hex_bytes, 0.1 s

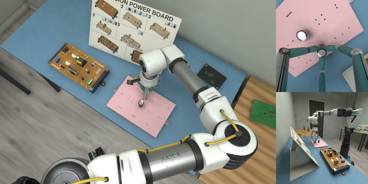R 65 932 346, 0 100 1, 19 -1 98, 20, tips 0 -16 199, 14 8 199, -14 9 199. Base. Camera 983, 3 94 34, 100 -3 0

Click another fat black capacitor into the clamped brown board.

8027FF789800800800F9280080080080080080080E7FF800800800800
